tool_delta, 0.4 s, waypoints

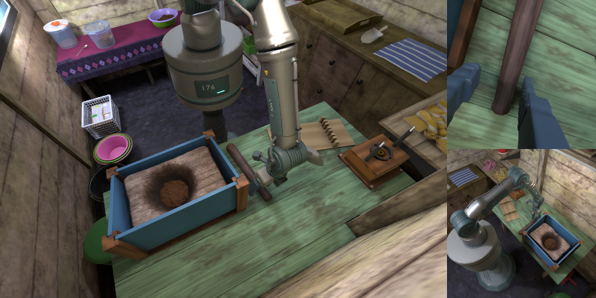R 117 686 315, -9 98 15, 86 0 50, 60. Base. Camera 1504, -5 83 56, 100 6 0

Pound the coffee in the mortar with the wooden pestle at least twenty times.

R496495522500500500500 B500500500
